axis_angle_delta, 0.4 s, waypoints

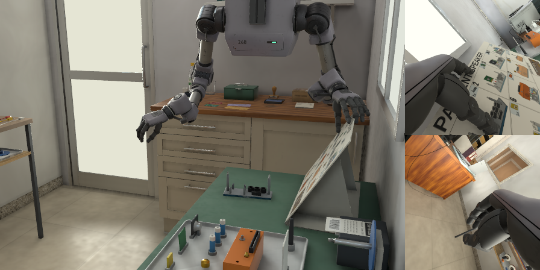R 248 -446 79, 8 -44 -90, 81 -50 31, 19, tips 15 29 124, 22 64 125, 5 62 125, -11 40 66, -27 37 60. L 367 362 230, 43 23 -87, -83 -27 -48, 96, tips 24 14 123, 26 -106 124, 5 -109 124, -16 -106 122, -40 -102 103. Base. Camera 1766 349 550, -91 -32 -26, -33 94 -1

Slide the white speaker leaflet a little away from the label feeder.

right position: -0.4 0.1 -0.1; rotation: 0.25 0.97 0.04 0.2; gripper: 1.8; thumb: -0.1 0.1 -0.1; index: 0.0 -0.1 0.0; middle: 0.0 0.1 0.0; ring: 0.0 0.0 0.1; little: 0.0 0.0 0.1
left position: -0.9 -0.7 -0.2; rotation: 0.52 0.85 0.07 3.8; gripper: 5.5; thumb: -2.0 -1.8 0.2; index: -0.3 3.1 0.5; middle: 0.0 3.5 0.1
base: 0.0 0.0 0.1
